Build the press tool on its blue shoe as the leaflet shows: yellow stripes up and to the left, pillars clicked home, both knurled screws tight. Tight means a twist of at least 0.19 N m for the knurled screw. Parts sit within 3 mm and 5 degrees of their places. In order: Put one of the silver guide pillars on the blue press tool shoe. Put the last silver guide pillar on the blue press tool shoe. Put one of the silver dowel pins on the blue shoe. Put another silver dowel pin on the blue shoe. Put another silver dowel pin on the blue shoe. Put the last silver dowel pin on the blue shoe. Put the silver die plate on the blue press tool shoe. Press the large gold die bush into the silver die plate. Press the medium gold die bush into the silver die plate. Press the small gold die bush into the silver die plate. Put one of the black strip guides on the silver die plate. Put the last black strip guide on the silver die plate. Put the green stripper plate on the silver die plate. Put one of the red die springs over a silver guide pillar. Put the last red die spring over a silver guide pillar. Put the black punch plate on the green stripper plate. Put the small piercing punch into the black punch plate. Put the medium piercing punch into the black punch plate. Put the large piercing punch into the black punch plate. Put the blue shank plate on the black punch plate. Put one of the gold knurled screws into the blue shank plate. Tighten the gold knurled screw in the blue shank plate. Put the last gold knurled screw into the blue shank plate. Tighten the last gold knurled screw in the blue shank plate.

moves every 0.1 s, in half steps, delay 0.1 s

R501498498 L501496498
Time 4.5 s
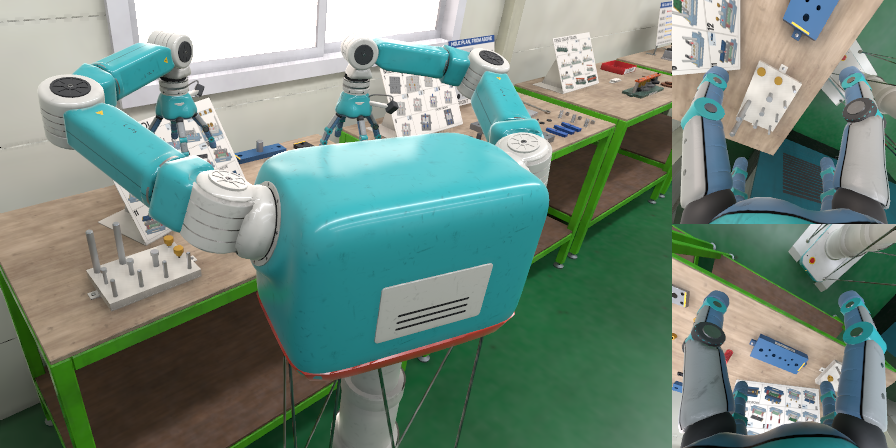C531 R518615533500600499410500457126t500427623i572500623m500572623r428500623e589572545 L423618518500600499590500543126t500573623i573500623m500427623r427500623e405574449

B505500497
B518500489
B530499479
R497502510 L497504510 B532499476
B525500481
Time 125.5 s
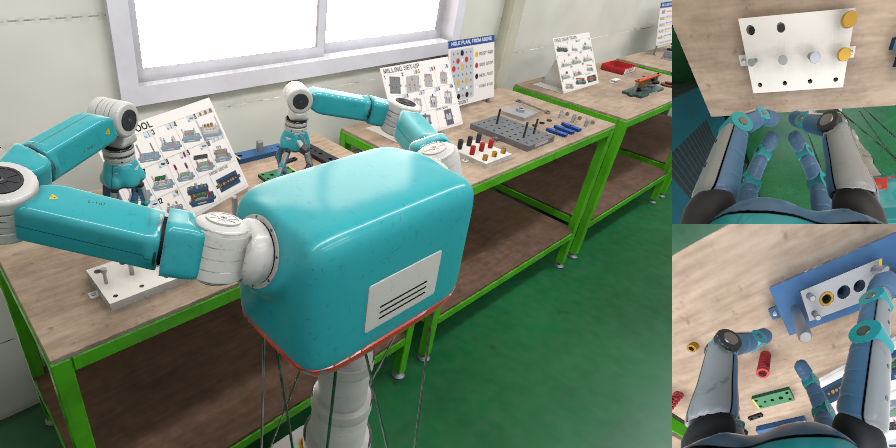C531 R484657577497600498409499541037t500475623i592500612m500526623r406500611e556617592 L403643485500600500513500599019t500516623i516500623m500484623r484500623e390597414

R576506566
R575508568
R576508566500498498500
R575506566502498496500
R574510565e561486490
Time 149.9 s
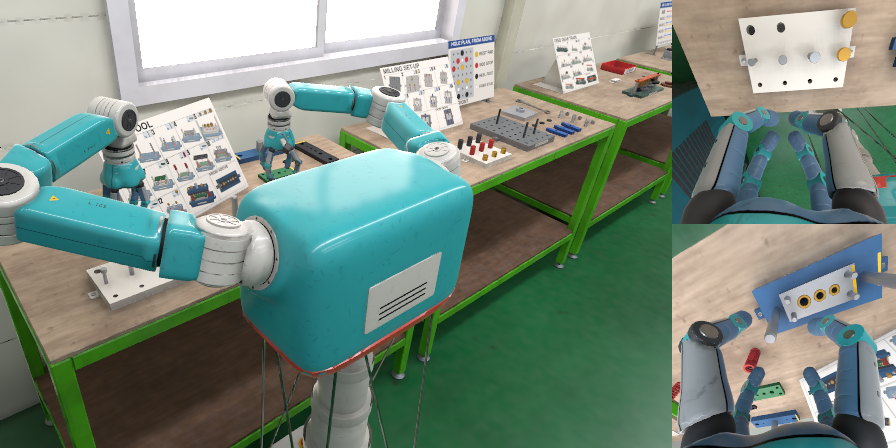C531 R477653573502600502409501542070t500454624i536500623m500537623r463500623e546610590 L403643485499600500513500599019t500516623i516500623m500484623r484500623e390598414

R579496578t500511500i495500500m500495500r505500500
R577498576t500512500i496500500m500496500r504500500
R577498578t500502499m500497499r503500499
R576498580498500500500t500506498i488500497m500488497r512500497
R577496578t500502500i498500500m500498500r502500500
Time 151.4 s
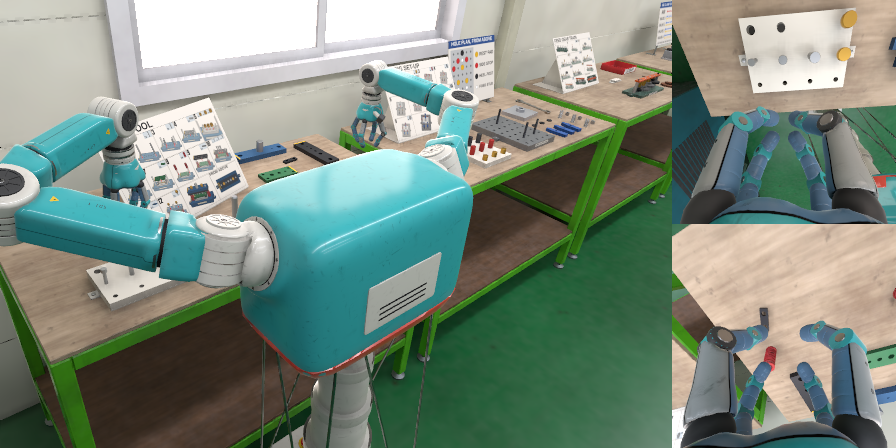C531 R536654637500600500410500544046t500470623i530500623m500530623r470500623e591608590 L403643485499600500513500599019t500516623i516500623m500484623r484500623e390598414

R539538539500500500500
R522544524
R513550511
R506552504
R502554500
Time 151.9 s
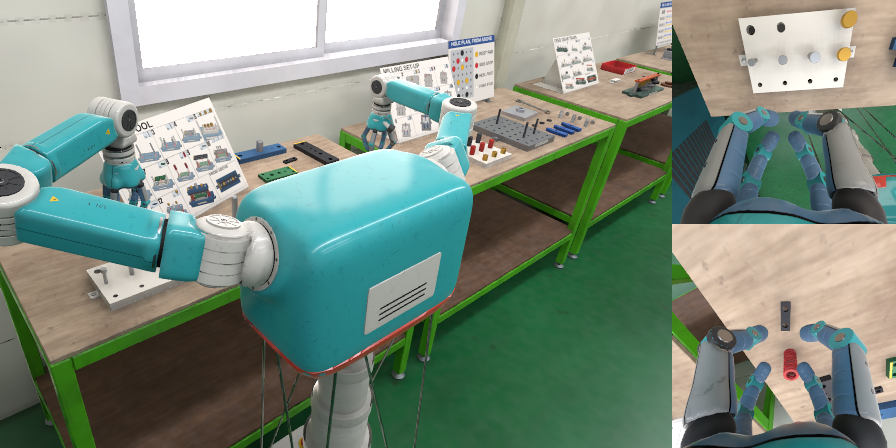C531 R544668645500600499410500544046t500470623i530500623m500530623r470500623e592614590 L403643485499600500513500599019t500516623i516500623m500484623r484500623e390598414

R500554500
R502554498
R502552498
R500548498
R500540500
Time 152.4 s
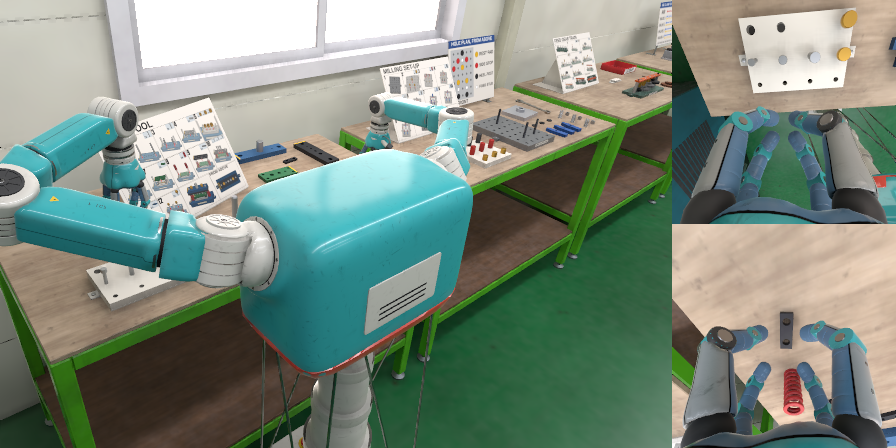C531 R544683645500600500410500544046t500470623i530500623m500530623r470500623e591621590 L403643485499600500513500599019t500516623i516500623m500484623r484500623e390598414

R502520500
hold
R500496498
hold
R500500498
R496514502
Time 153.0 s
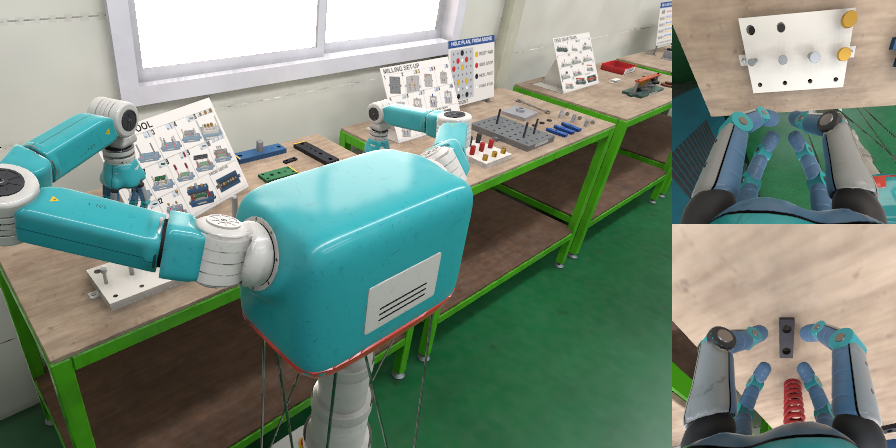C531 R544686645500600500410500544046t500470623i530500623m500530623r470500623e591622590 L403643485499600500513500599019t500516623i516500623m500484623r484500623e390598414

R494528504498502500500
R496534504
R498530502
R502516500
hold
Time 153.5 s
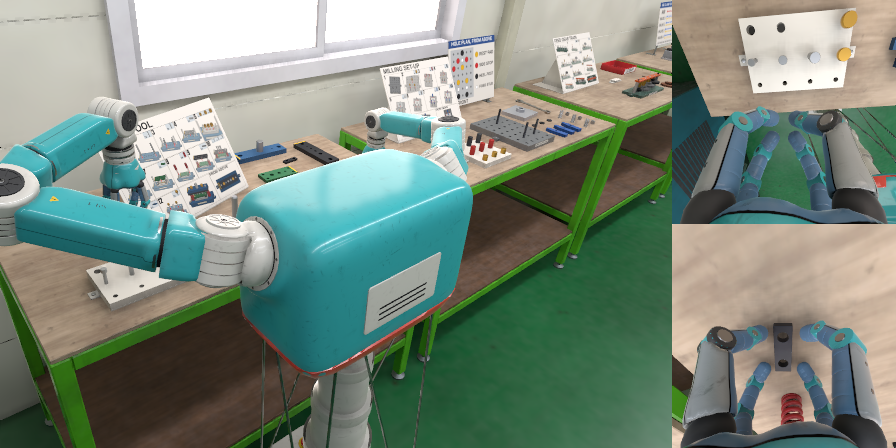C531 R542694646500600499410501545046t500470623i530500623m500529623r471500623e588627591 L403643485499600500513500599019t500516623i516500623m500484623r484500623e390598414

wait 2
Rt500505500i495500500m500496500r504500500
hold
Ri495500500r504500500
Rt500505500i495500500m500496500r504500500
Ri495500500m500496500r504500500
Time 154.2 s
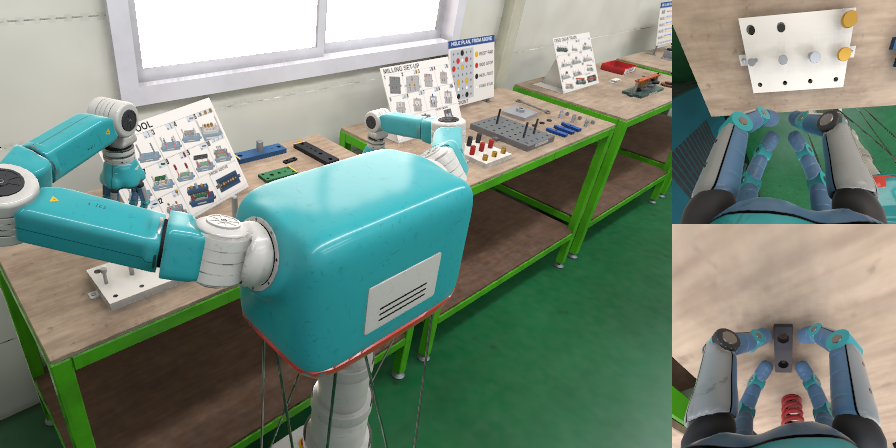C531 R542694646500600499410501545038t500474623i526500623m500526623r474500623e588627591 L403643485499600500513500599019t500516623i516500623m500484623r484500623e390598414

Rt500505500i495500500r504500500
Rt500505500i495500500m500496500r504500500
Rt500505500i495500500m500496500r504500500
Rt500499500i500500501r504500500
Rt500499500i501500500m500496500r504500500
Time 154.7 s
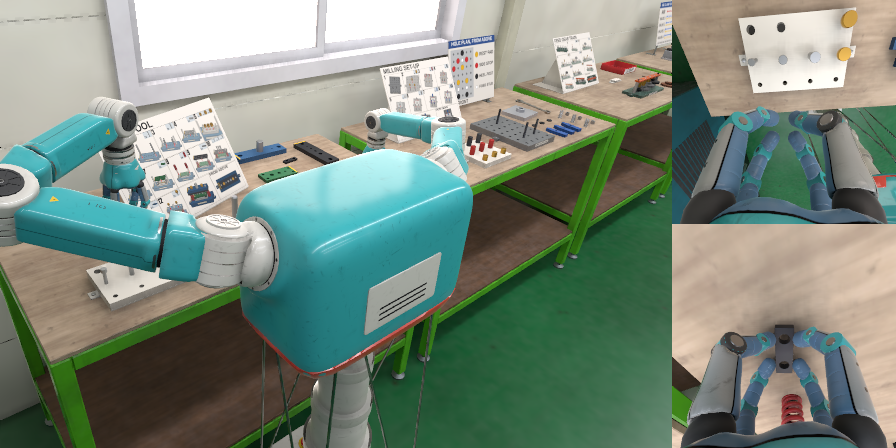C531 R542694646500600499410501545028t500480623i521500623m500522623r479500623e588627591 L403643485499600500513500599019t500516623i516500623m500484623r484500623e390598414

Rt500505498i494500498m500496498r505500498
Rt500515493i482500491m500484492r516500492
Rt500521489i471500483m500473484r527500484
Rt500522487i469500480m500471481r529500481
R500488498t500521488i470500481m500472482
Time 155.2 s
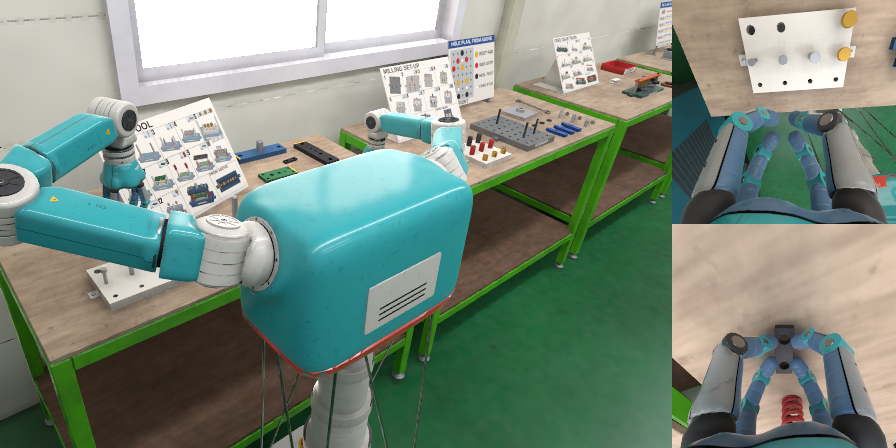C531 R542694646500600499410501545022t500483622i519500622m500519622r482500622e588627591 L403643485499600500513500599019t500516623i516500623m500484623r484500623e390598414

R500470500
R498444498
R496420494
R483418479500496500500e510458499
R459430453500492500500
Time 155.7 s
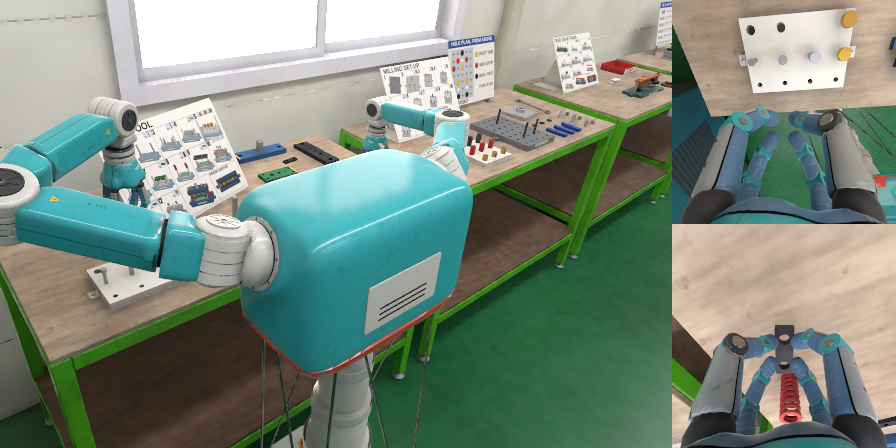C531 R541681645500600499410501544022t500483622i519500622m500519622r482500622e589622591 L403643485499600500513500599019t500516623i516500623m500484623r484500623e390598414

R443448434500490500500
R433458425500490500500
R431468421500490500500
R429468421500488502500
R429470421500488502500
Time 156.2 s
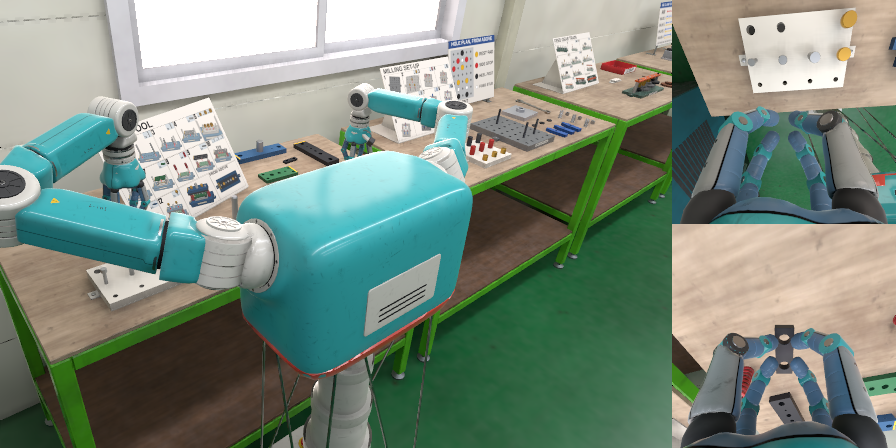C531 R523669624500600499406500534022t500483622i519500622m500519622r482500622e588615591 L403643485499600500513500599019t500516623i516500623m500484623r484500623e390599414

R429468423500488500500
R431468423498488500500e455492509
R431468421498488500500i471501481r528501482e449488506
R431468421500490500500i471501481r528501482
R431470421500490500500i471501481r528501482
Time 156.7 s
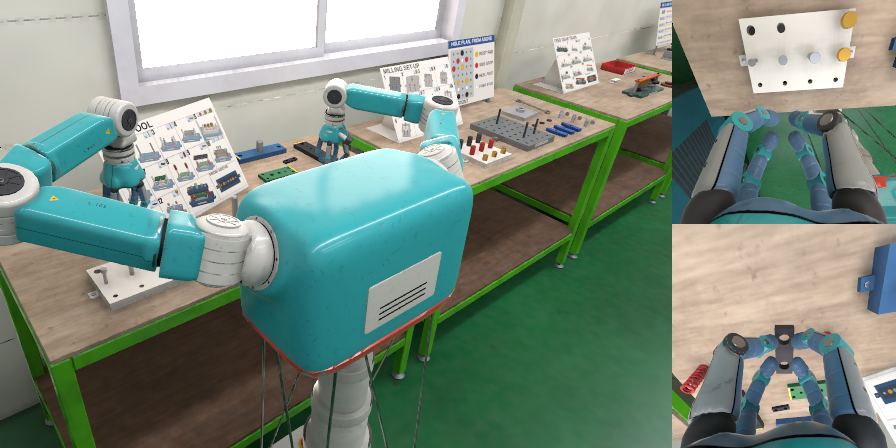C531 R506661605501600499403501524022t500483622i519500622m500519622r482500622e579614593 L403643485499600500513500599019t500516623i516500623m500484623r484500623e390598414

R430468421500488502500i471502481r528502482
R430466421498488502500i471502481r528502482
R430466421498488502500i471502481r528502482
R429468423500488500500i471502481r528502482
R431474425500488500500i471502481r528502482
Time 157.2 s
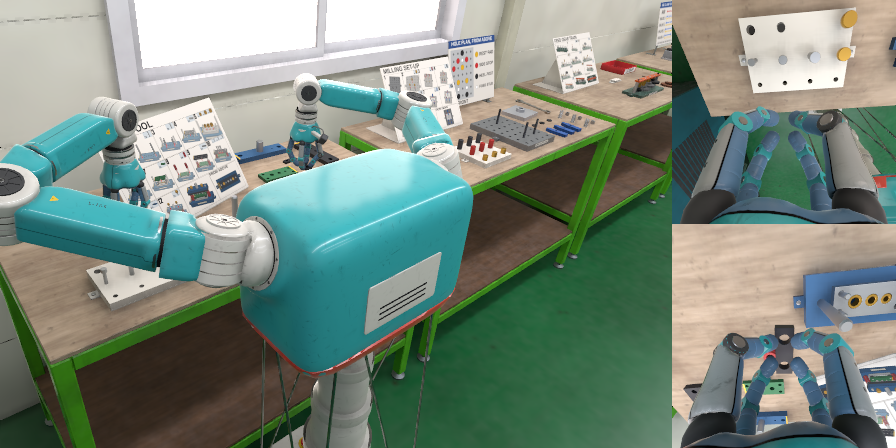C531 R484652581500600499401500512022t500483622i519500622m500519622r482500622e555612592 L403643485499600500513500599019t500516623i516500623m500484623r484500623e390598414

R439486429500490500500i471502481r528502482e429490483
R452502442500492502500i471502481r528502482
R467518460500494502500i471502481r528502482
R480530474i471502481r528502482
R487538485i471502481r528502482
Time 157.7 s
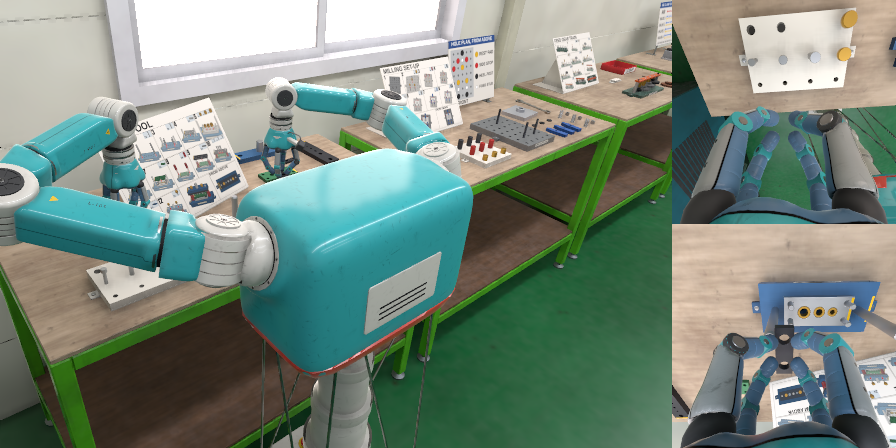C531 R472655567500600499400500506022t500483622i519500622m500519622r482500622e542613589 L403643485499600500513500599019t500516623i516500623m500484623r484500623e390598414

R493540489i471502481r528502482
R498542496500498500500i471502481r528503482
R502542498i471503481r528503482
R502544498i471503481r528503482
R502540498i471503481r528503482
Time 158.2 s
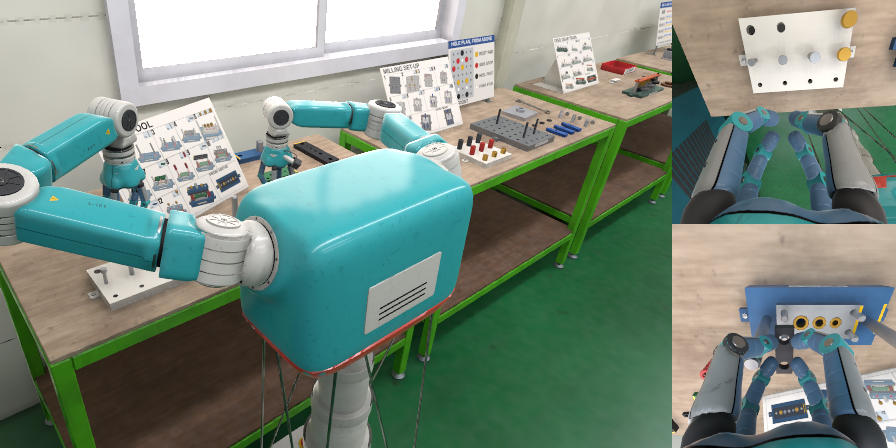C531 R471667566500600499400500505022t500483622i519500622m500519622r482500622e541620588 L403643485499600500513500599019t500516623i516500623m500484623r484500623e390598414

R502538498i471503481r528503482
R502526498i471503481r528503482
R500512500i471503481r528503482
Ri471503481r528503482
Ri471503481r528503482
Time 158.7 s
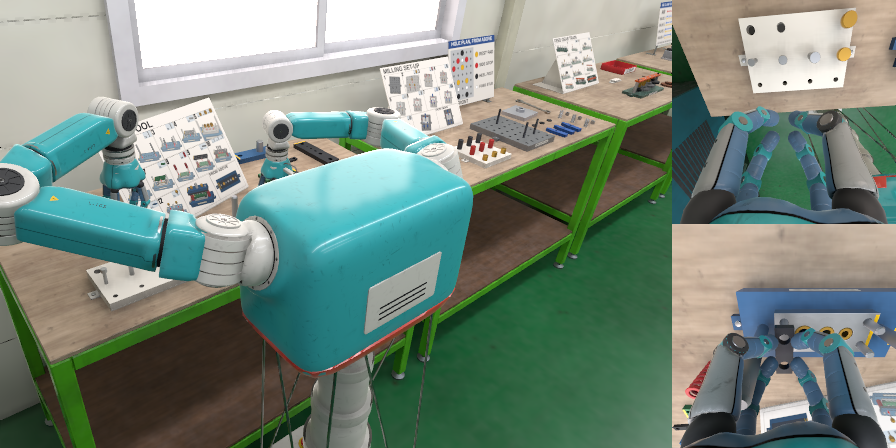C531 R471674566500600499400500505022t500483622i519500622m500519622r482500622e541623588 L403643485499600500513500599019t500516623i516500623m500484623r484500623e390598414

R502496498i471503481r528503482
R502498498i471503481r528503482
R502502498i471503481r528503482
R502506498i471503481r528503482
R502508498500500502500i471503481r528504482
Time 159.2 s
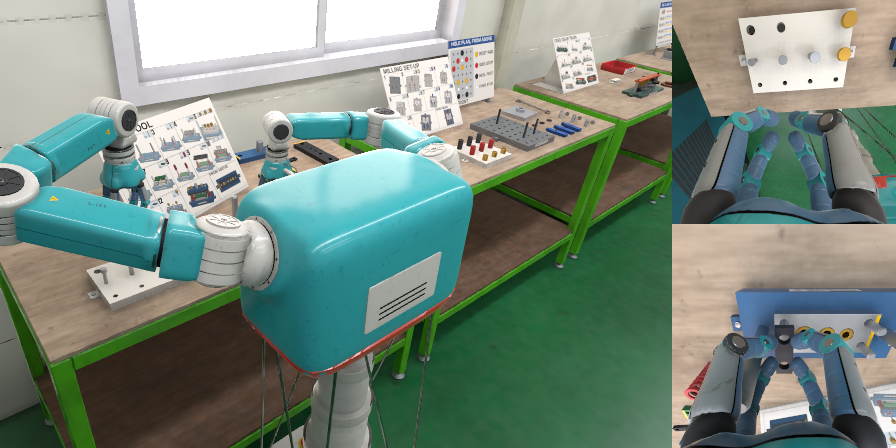C531 R471675566500600499400500505022t500483622i519500622m500519622r482500622e541624588 L403643485499600500513500599019t500516623i516500623m500484623r484500623e390598414

R502508498i471504481r528504482
R502508500i470504481r528504482
R500504500i470504481r528504482
R500500498i470504481r528504482
Rt500520488i470504481r528504482
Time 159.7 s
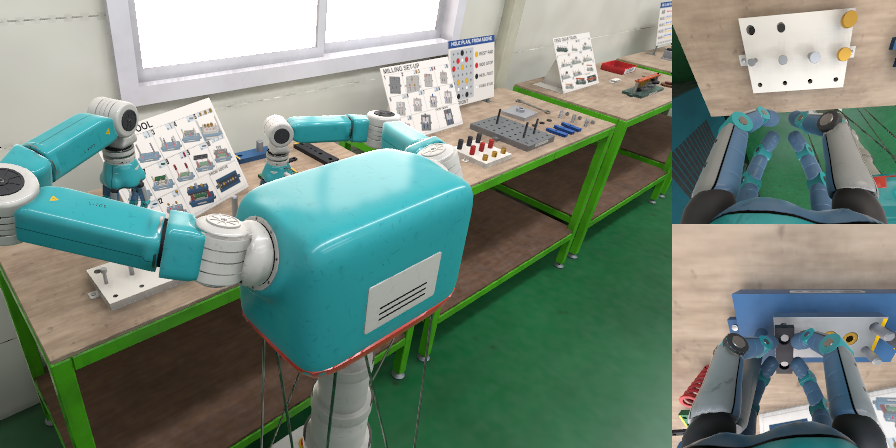C531 R471677566499600499400499505022t500483622i519500622m500519622r482500622e542625588 L403643485499600500513500599019t500516623i516500623m500484623r484500623e390598414

Ri470504481r528504482
Ri470504481r528504482
R502500500i470504481r528504482
R502508500i470504481m499471482r528504482
R502512498i470504481m499471482r528504482
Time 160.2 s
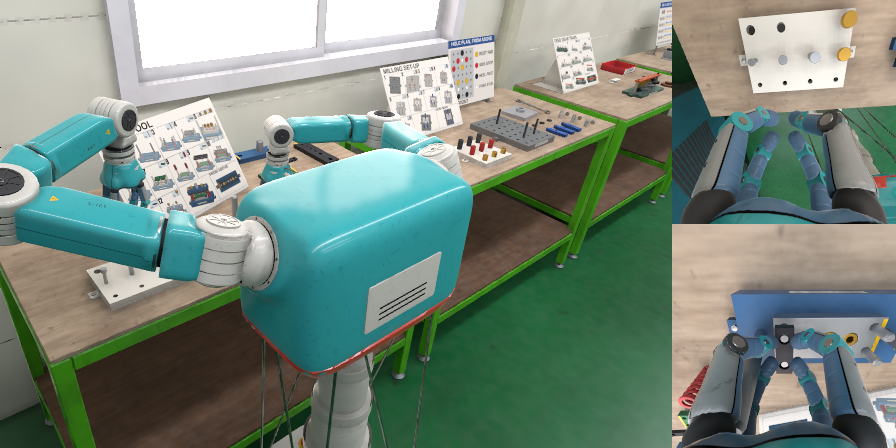C531 R472678566499600499400499505022t500483622i519500622m500519622r482500622e542625588 L403643485499600500513500599019t500516623i516500623m500484623r484500623e390598414

R500512498i470504480r528504482
R500508498i470504480m499471481r528504482
Ri470504480r528504482
Rt500520489i470504481m499472482r528504482
Ri470504481m499472482r528504482
Ri470504480m499471481r528504482
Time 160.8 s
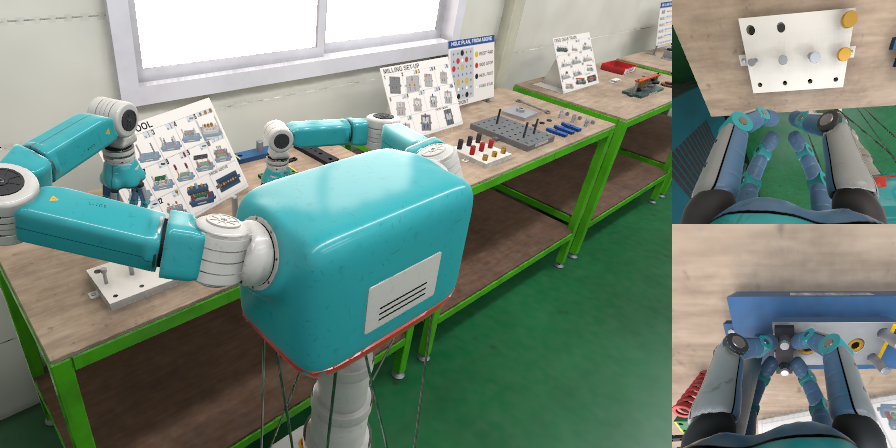C531 R472680566499600499400499505022t500483622i518500622m500519622r482500622e542627588 L403643485499600500513500599019t500516623i516500623m500484623r484500623e390598414

Rt500510495i484502492m500484492r515502492
Rt500500499i499500500m500499500r501500500
Rt500499500i501500500m500501500r499500500
Rt500498500i503500500m500503500r497500500
Rt500498500m500503500r497500500
Ri502500500
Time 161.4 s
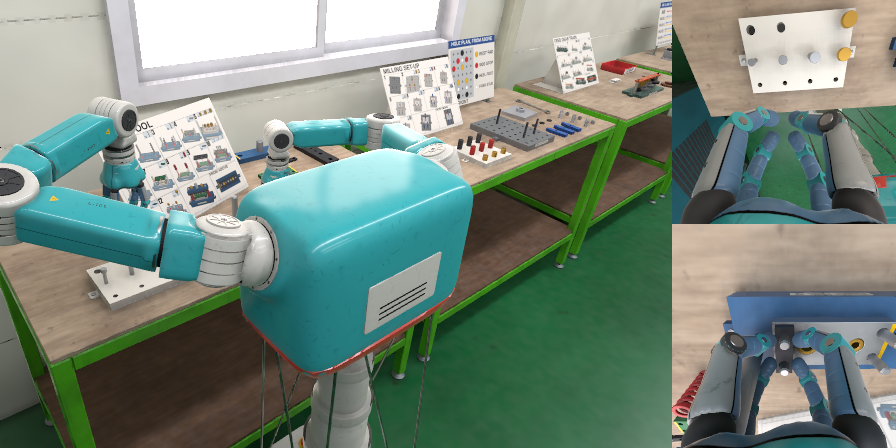C531 R471680566499600499400499505027t500480623i521500623m500521623r480500623e542627588 L403643485499600500513500599019t500516623i516500623m500484623r484500623e390598414

hold
Rt500498500i501500500
R502490500i501500500r499500500
R502476500t500498500i501500500m500501500r498500500
R500462498t500498500i501500500
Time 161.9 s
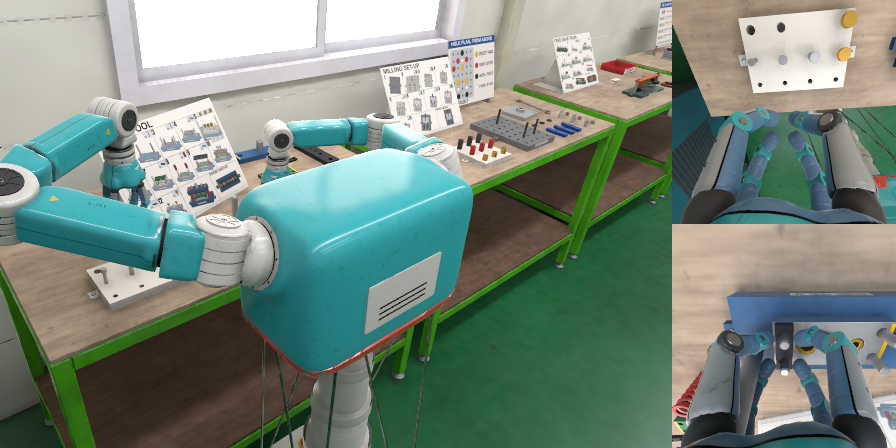C531 R472679566499600499400499505032t500477623i523500623m500523623r478500623e542626588 L403643485499600500513500599019t500516623i516500623m500484623r484500623e390598414

R500452498i501500500
R502440498e498462502
R502426500
R500420500
R500422498
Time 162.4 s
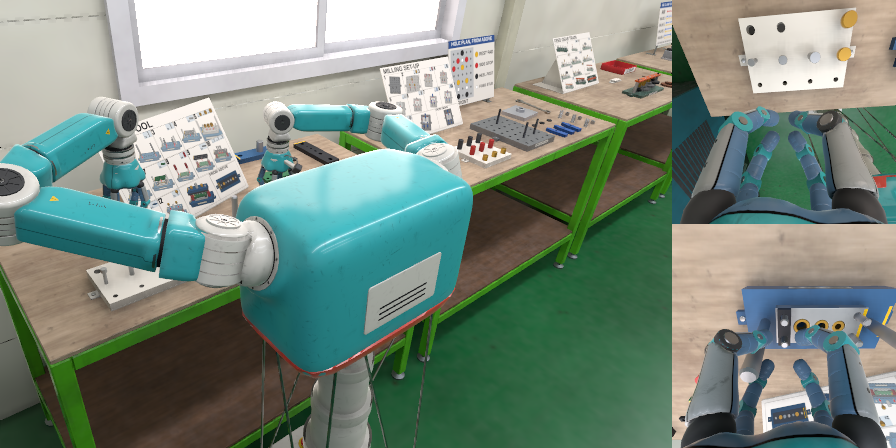C531 R472666566499600499400499505034t500476623i524500623m500524623r476500623e542618589 L403643485499600500513500599019t500516623i516500623m500484623r484500623e390598414

R502434498
R502450498
R502468500
R500486500
hold
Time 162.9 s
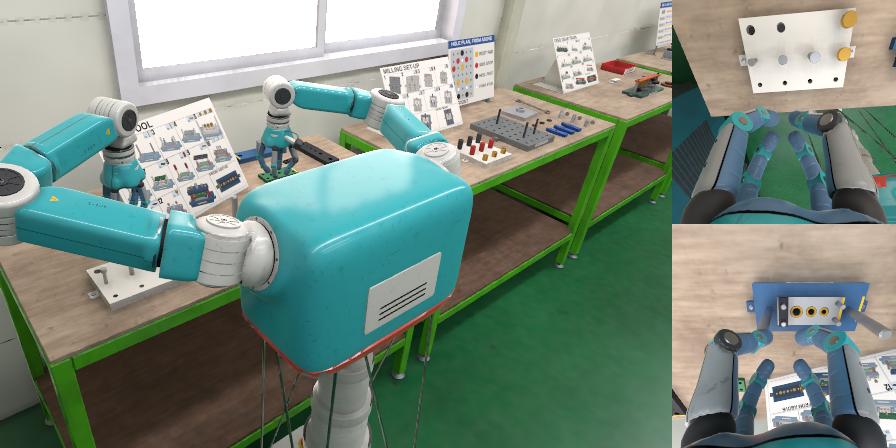C531 R472651566499600499400499505034t500476623i524500623m500524623r476500623e541611588 L403643485499600500513500599019t500516623i516500623m500484623r484500623e390598414

hold
hold
B500500501
R502496498 B499500505
B497500512
B496500519
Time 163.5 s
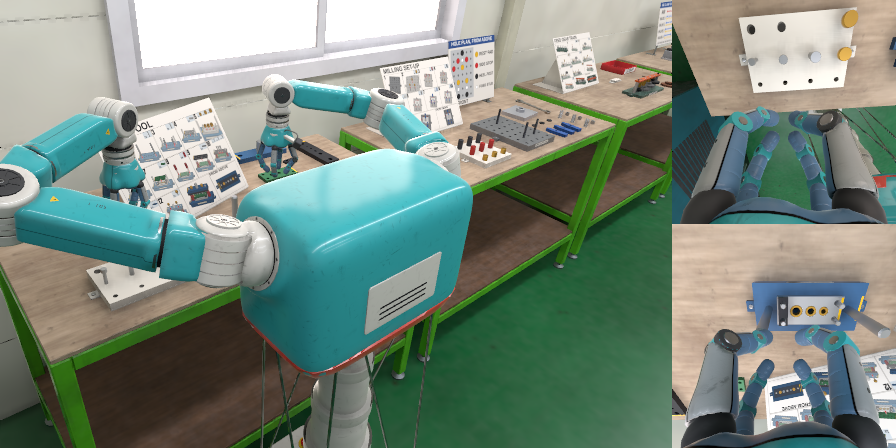C531 R471651565500600499400500504034t500476623i524500623m500524623r476500623e540610588 L403643483500600500511500599019t500516623i516500623m500484623r484500623e391598412

B495501525
R500498498 B494501530
L500498498 B493502536
B491503542
R500498498 B490505548
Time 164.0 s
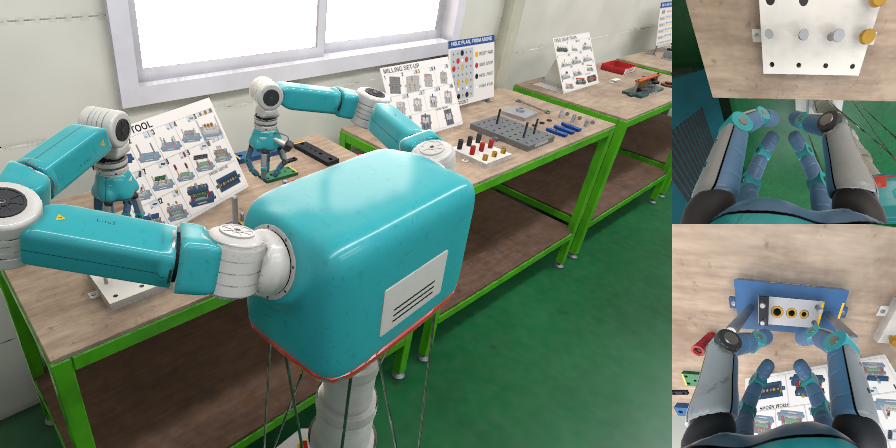C531 R463651557500600499400500493034t500476623i524500623m500524623r476500623e529611587 L405643468500600500501500600019t500516623i516500623m500484623r484500623e401598397

L503496496 B489506555
L500498498500498500500 B488507563
L501498498 B487508571
R499496498500498500500 B487510578
B486511584
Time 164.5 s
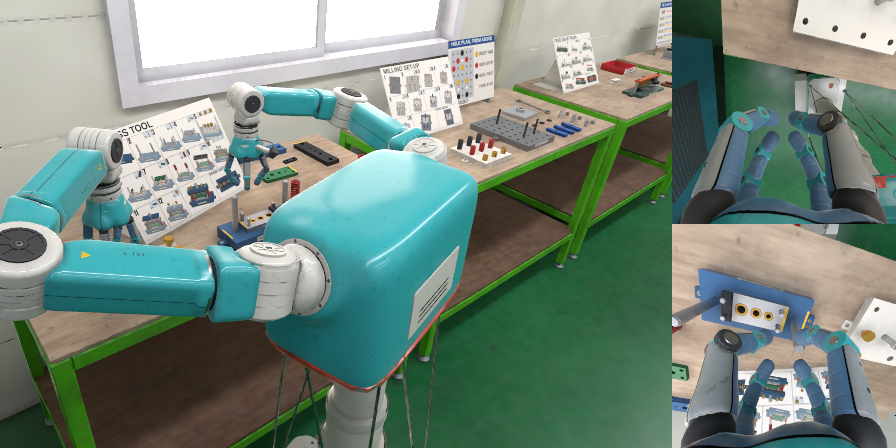C531 R453650541500600499403499474034t500476623i524500623m500524623r476500623e512611583 L412643443500600500482500598019t500516623i516500623m500484623r484500623e421598372

B486513592
B486514598
R501498498 L501498498 B486516603
L501498498 B486518606
B486520610
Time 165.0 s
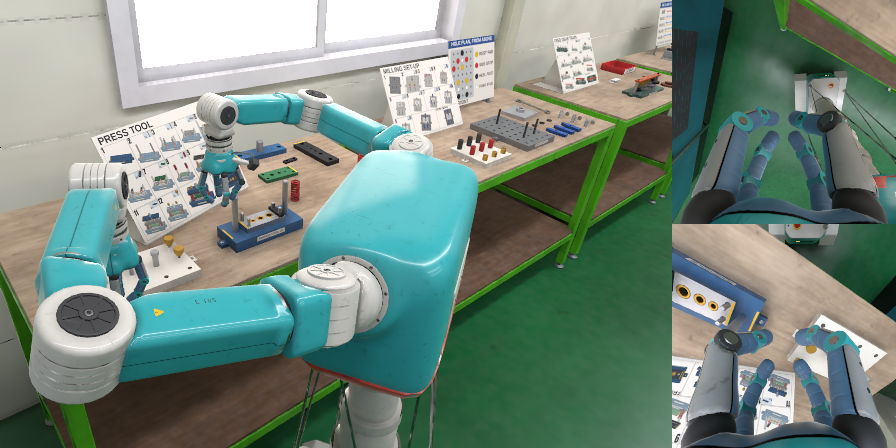C531 R443650519500600499412499452034t500476623i524500623m500524623r476500623e494611575 L427643414500600500459500591019t500516623i516500623m500484623r484500623e447598350

B486522612
B485524612
B485526612
R501498499 L501496499 B484529613
B484531612
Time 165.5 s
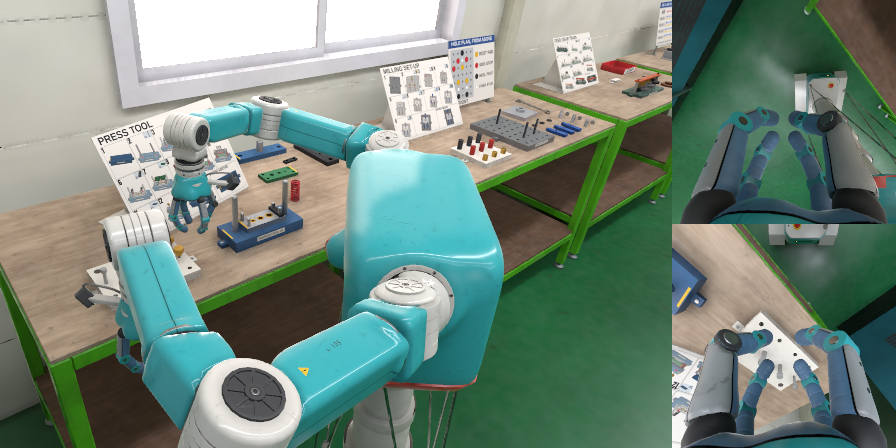C531 R436650484501600499433499425034t500476623i524500623m500524623r476500623e463611551 L456643380500600499431500572019t500516623i516500623m500484623r484500623e502598325

B484534612
B484536612
B484538611
B483541609
B484543605
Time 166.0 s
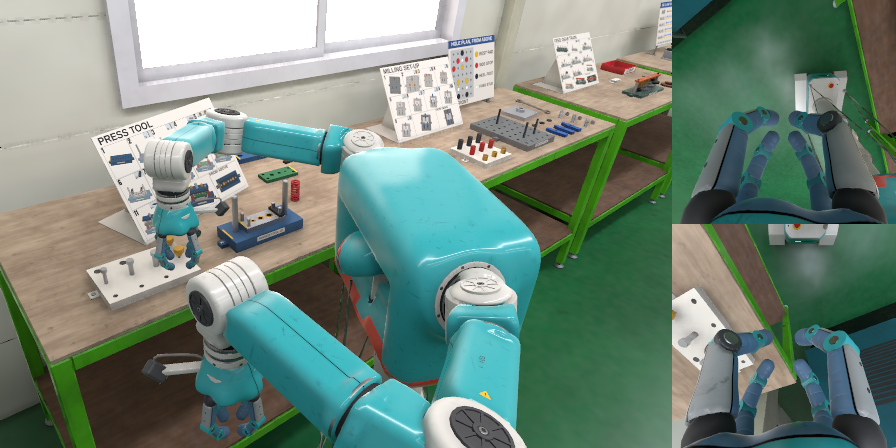C531 R439650452501600499459499409034t500476623i524500623m500524623r476500623e444611525 L490643359500600499412500548019t500516623i516500623m500484623r484500623e550598321

L500498500 B484546604
B484548600
B484550596
B485552594
L500498500 B486555589
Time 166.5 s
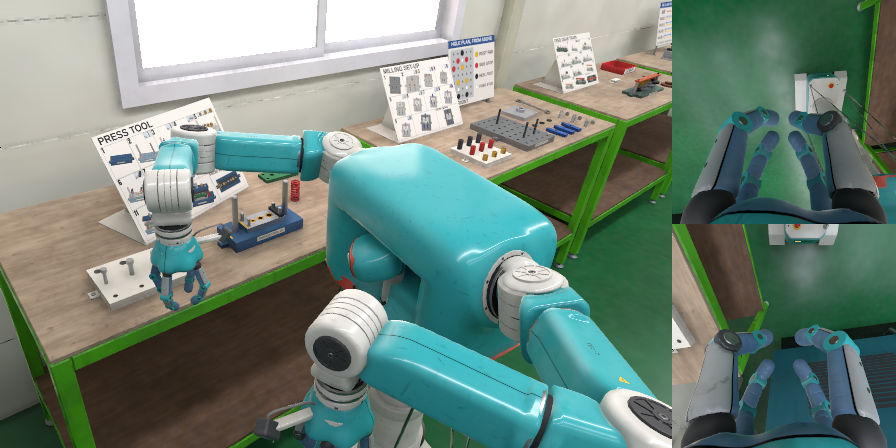C531 R449650427501600499484499401034t500476623i524500623m500524623r476500623e435611498 L522643350500600499403500523019t500516623i516500623m500484623r484500623e590598329

B486557585
B487559579
B487561574
B488563564
B489564561
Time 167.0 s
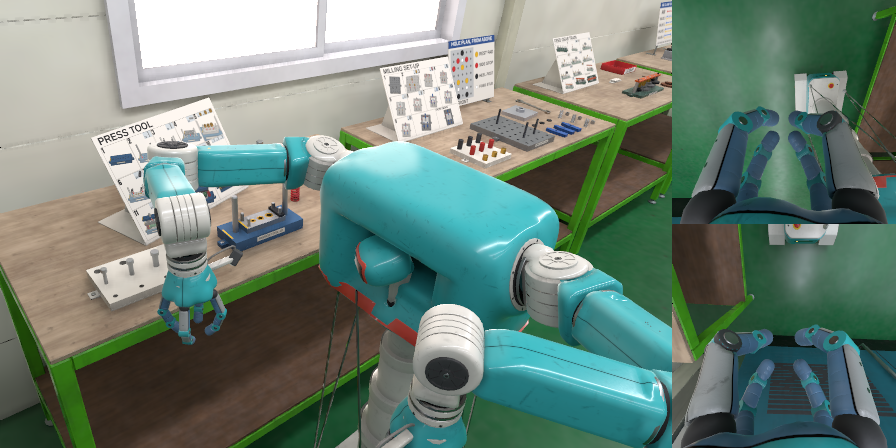C531 R459651410501600500503500400034t500476623i524500623m500524623r476500623e432611477 L545643348500600500400500505019t500516623i516500623m500484623r484500623e616598341

B492566558
B494567553
L498498500 B496568549
B499569543
R503496505 B503570536
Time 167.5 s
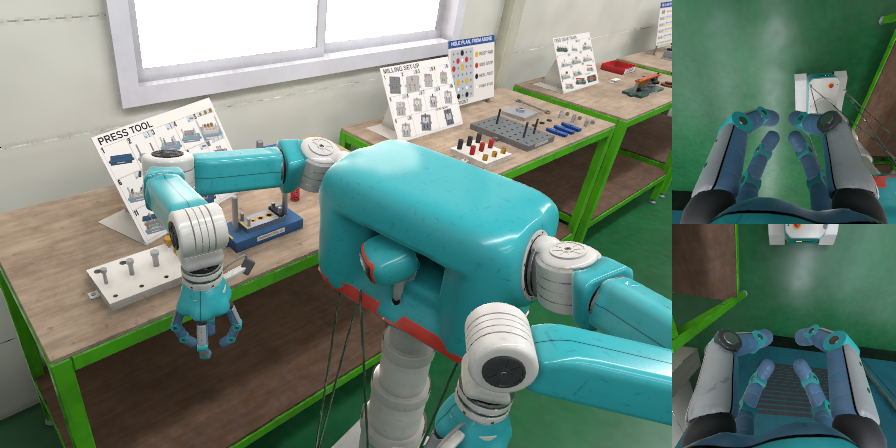C531 R467650403501600500513499401034t500476623i524500623m500524623r476500623e433611467 L559643351501600500400500494019t500516623i516500623m500484623r484500623e630598350

B504571519
R499498497 L499502496 B499572484
R487498507500502500500 L489496507500502500500 B486572476
B472568502
B463565503
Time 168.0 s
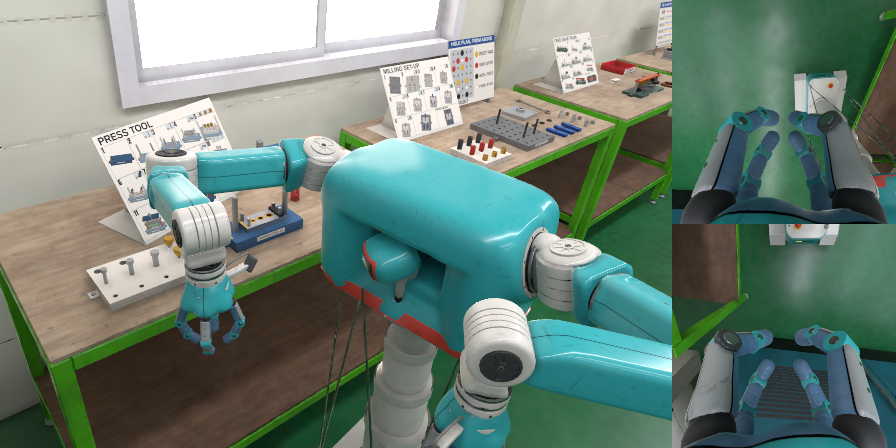C531 R467651411502600500509500400034t500476623i524500623m500524623r476500623e436611474 L557643355501600500400501499019t500516623i516500623m500484623r484500623e630598351

B456564495
B449563487
R497500504 B442562483
L508496503 B438559483
L506496505 B436556482
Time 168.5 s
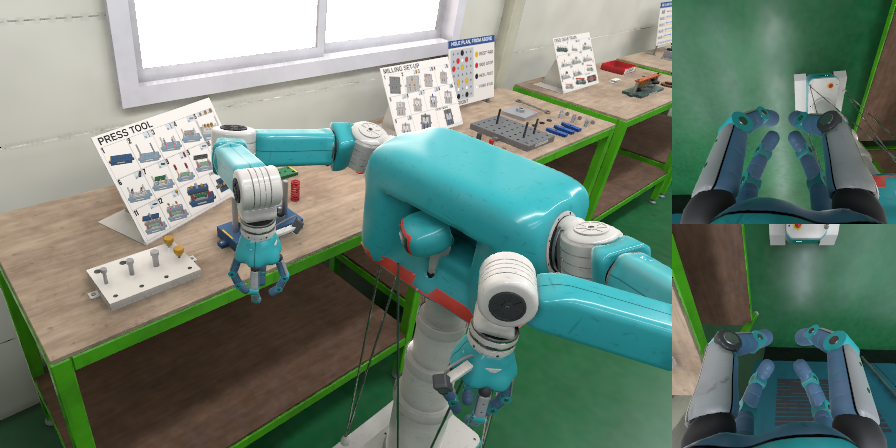C531 R483651444501600500497500400034t500476623i524500623m500524623r476500623e457611508 L566643377500600500401500510019t500516623i516500623m500484623r484500623e635598364

B435554480
R496500500 B438552479
B441550482
B445547486
B451545489
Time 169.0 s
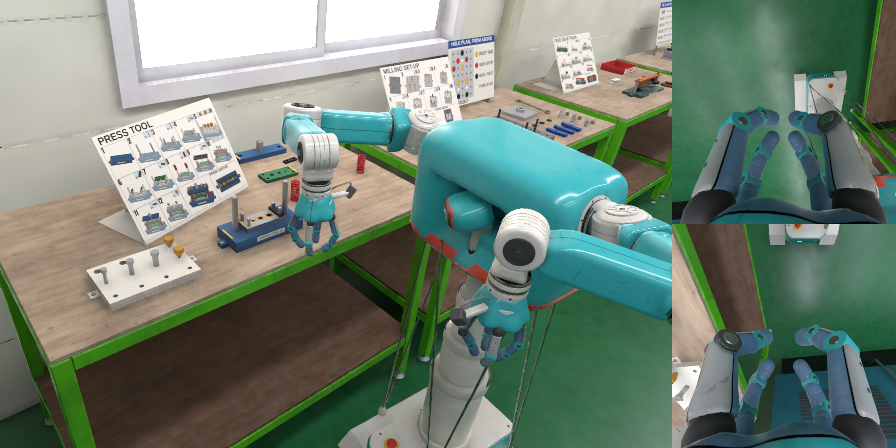C531 R505650482501600499483500401034t500476623i524500623m500524623r476500623e489611550 L577643404500600500403500525019t500516623i516500623m500484623r484500623e644598381

B458543494
B466542500
B476541507
B487540513
B498540512
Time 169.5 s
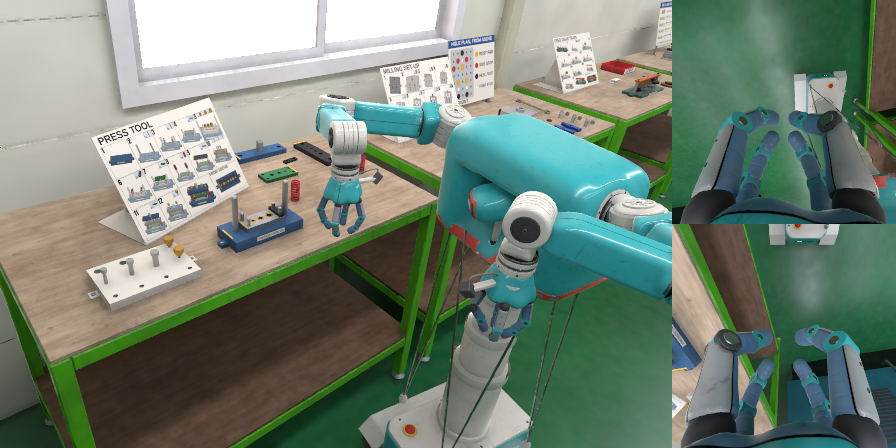C531 R517650498501600499477499403034t500476623i524500623m500524623r476500623e508611569 L585643416500600499405500530019t500516623i516500623m500484623r484500623e651598389

B512540488
B525539448
R488502505 L488500503 B534537424
L494498503 B541535410
L500498500 B544531406
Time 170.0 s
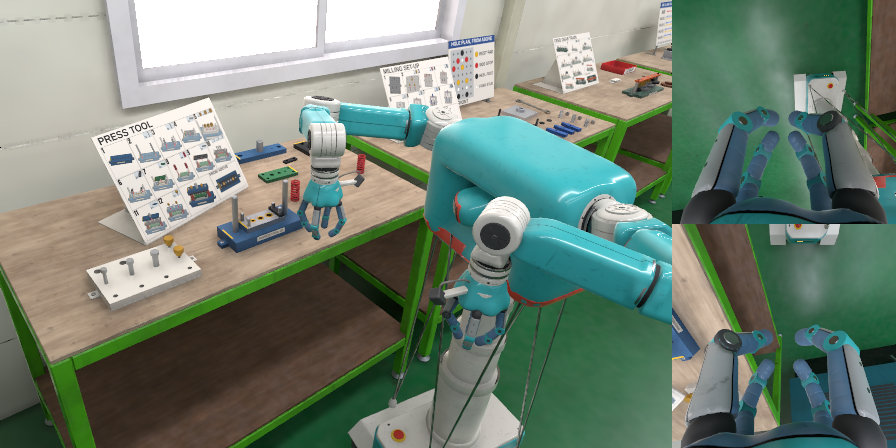C531 R501650498501600499469500405034t500476623i524500623m500524623r476500623e498611570 L561643410500600500408500538019t500516623i516500623m500484623r484500623e626598379

R500498500500502500500 L498498500 B544528407
L499496502500502500500 B541524412
B533522424
B523520440
L509496501 B511518456
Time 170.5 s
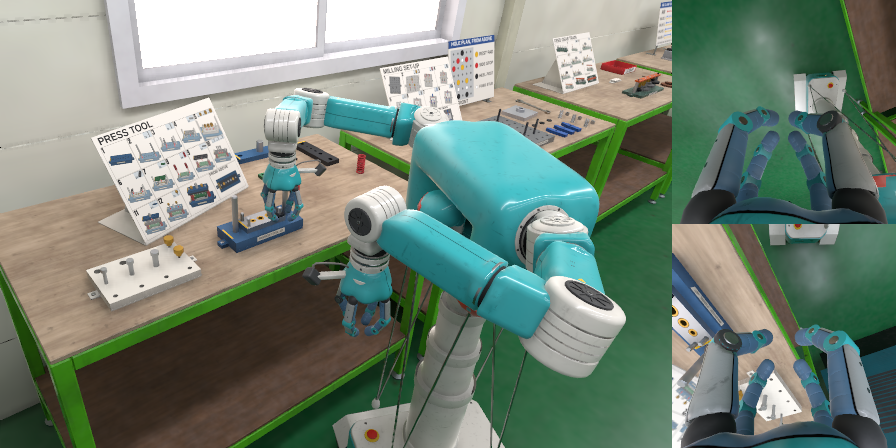C531 R480651511501600499450500413034t500476623i524500623m500524623r476500623e492611583 L522644413500600500417500556019t500516623i516500623m500484623r484500623e580598370

hold
L508494503
R501498497500498500500 L504496500500498500500
R500498496
hold
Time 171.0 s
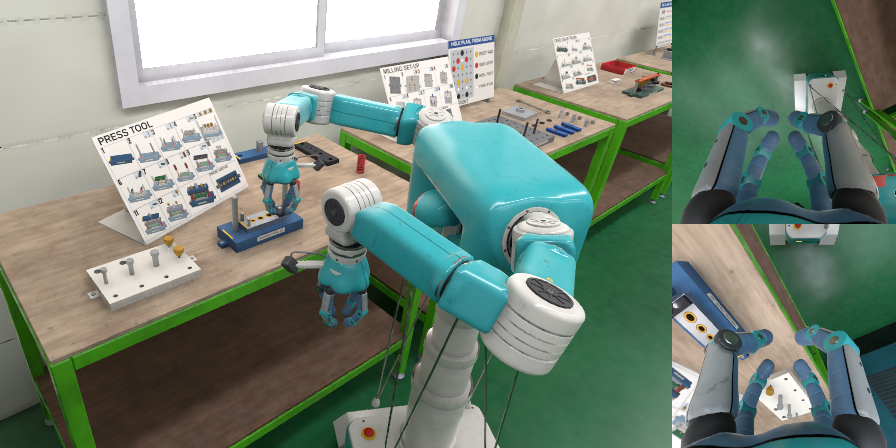C531 R480650516501600499446500416034t500476623i524500623m500524623r476500623e496611587 L517643417500600500420500560019t500516623i516500623m500484623r484500623e572598371

hold
hold
L502498499
hold
Rt500498500i503500500m500503500r497500500 B500500500
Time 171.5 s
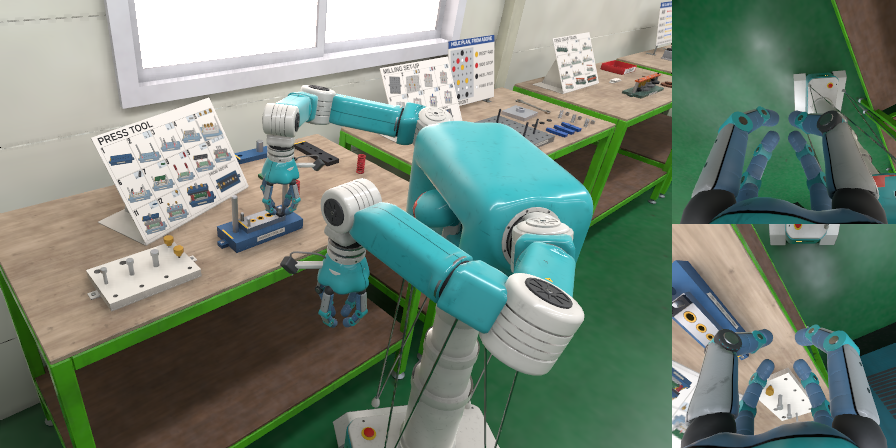C531 R480650517501600499446500416034t500476623i524500623m500524623r476500623e496611587 L517643417500600500420500560019t500516623i516500623m500484623r484500623e571598371

R502498517500498500500t500494500i506500500m500506500r494500500
R499500540500496500500
R500502569500492500500
R499502589500490500500
R495504600500490500500
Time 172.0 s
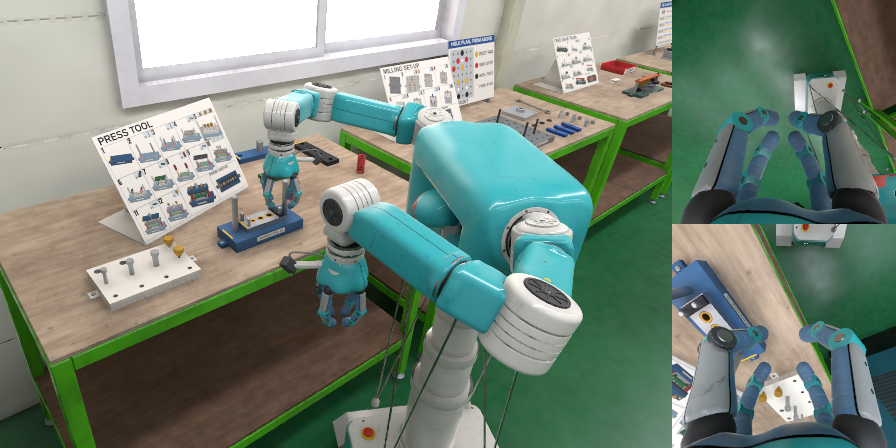C531 R480651530501600499451500413046t500470623i530500623m500529623r470500623e499612600 L517643417500600500420500560019t500516623i516500623m500484623r484500623e571598371

R495504605500488500500
R497504608501488502500
R499504607503488501500 L504496500
R496504606502488499500
R496504606500488500500
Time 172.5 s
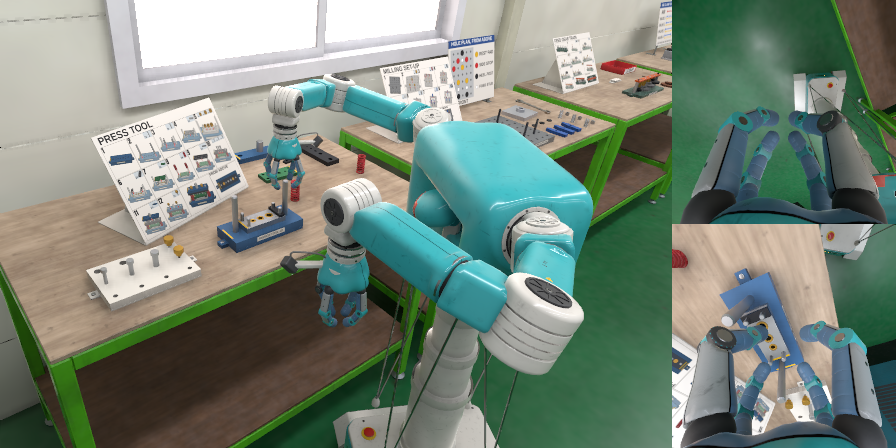C531 R478653559500600499461500408046t500470623i530500623m500530623r470500623e511612623 L517643417500600500420500560019t500516623i516500623m500484623r484500623e571598371

R497504608500488500500e564484567
R497504608502488499500e565482560
R496504606502488499500e562482550
R496504606500488500500
R497504608500490500500
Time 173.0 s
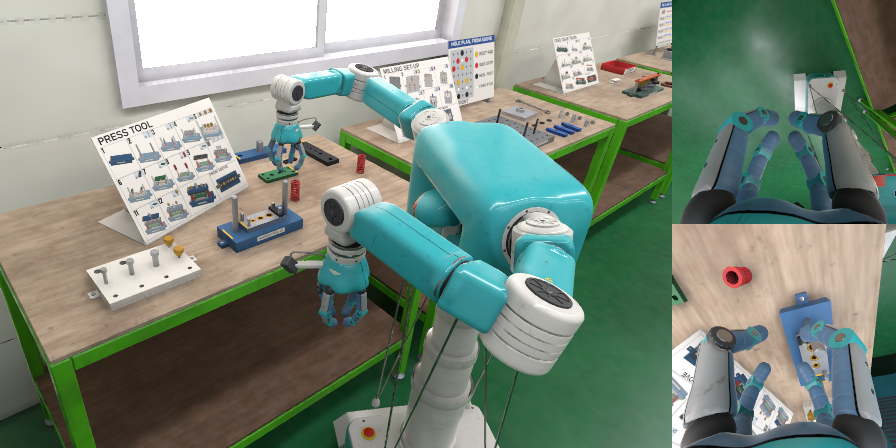C531 R476655586500600499470499405046t500470623i530500623m500530623r470500623e526608637 L517643417500600500420500560019t500516623i516500623m500484623r484500623e571598371

R495502609500488500500
R495502609502488499500
R496504606503488501500
R497504608501488502500
R496504611500488500500
